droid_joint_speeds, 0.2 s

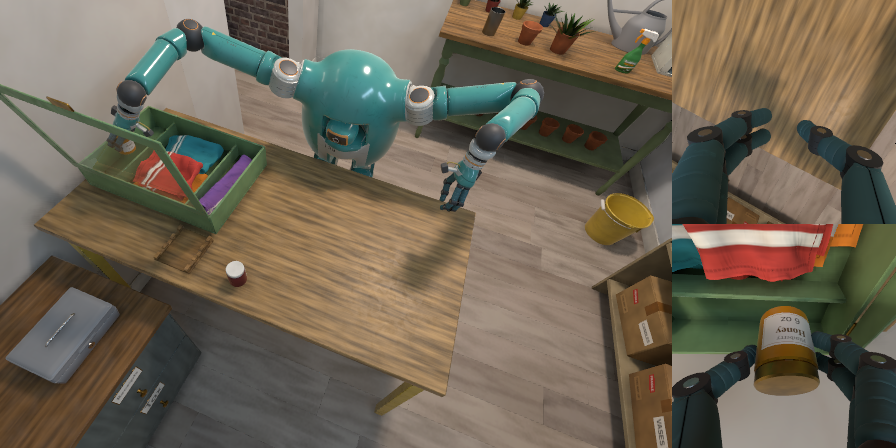R joints 100 116 -89 91 78 -81 3, 375 -714 174, -2 -49 -87, 100 -5 1, 48, tips 0 -32 145, 12 33 146, -12 33 146. L joints 96 118 -62 125 -65 75 -136, 392 363 223, 21 -17 -96, -96 -22 -17, 25, tips 0 22 146, 12 -20 147, -12 -21 146. Torso joints 418. Base. Camera 1131 89 1021, -58 -4 -81, -20 98 9

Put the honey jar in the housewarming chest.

[-0.17, -0.15, -0.09, -0.69, 0.10, 0.21, -0.19, 0.74, 0.000, 0.000, 0.000, 0.000, 0.000, 0.000, 0.000, 0.000, 0.000, 0.00, 0.00, 0.00, 0.00, 0.00, 0.00, 0.00, 0.80, 0.000, 0.000, 0.000, 0.000, 0.000, 0.000, 0.000, 0.000, 0.000, 0.000, 0.000, 0.000, 0.00]
